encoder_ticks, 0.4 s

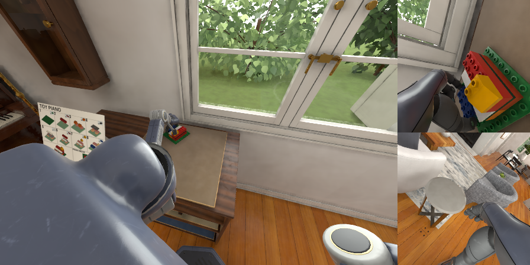R joints -13 68 42 96 -102 -115 47, 365 -418 1054, 2 -1 -100, -65 -76 -1, 96, tips 15 -12 123, 21 106 124, 4 106 125, -13 107 122, -28 104 102. L joints 79 39 -32 71 29 -62 -52, 401 684 822, -6 43 -90, -99 -12 1, 38, tips 15 -11 125, 15 -84 125, 6 -45 63, -10 -42 56, -22 -41 51. Torso joints 544. Base. Head 48 43. Camera 88 63 1410, 49 55 -68, 75 -67 0
1898,2826,2528,3141,891,742,2578,96,15,-12,123,21,106,124,4,106,125,-13,107,122,-28,104,102,2952,2495,1685,2856,2378,1345,1462,38,15,-11,125,15,-84,125,6,-45,63,-10,-42,56,-22,-41,51,544,0,0,2048,2597,2537

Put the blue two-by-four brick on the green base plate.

1898,2826,2528,3141,890,742,2578,96,15,-12,123,21,106,124,4,106,125,-13,107,122,-28,104,102,2954,2490,1685,2855,2378,1350,1457,23,16,-34,121,17,-61,122,6,-45,63,-10,-43,56,-21,-41,52,543,0,0,2048,2595,2537
